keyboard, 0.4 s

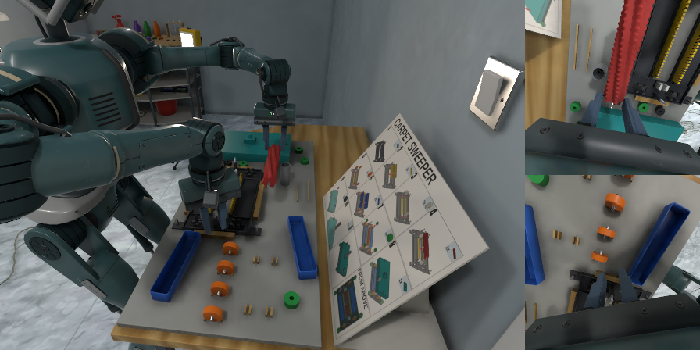R -104 453 490, 0 100 1, -91 1 -42, 23. L 33 422 789, 1 100 0, -99 1 12, 35. Base. Camera 543, 0 55 83, 100 0 0

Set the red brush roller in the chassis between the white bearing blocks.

R> d4 s46 q16 L> a86 f1 s15 x35
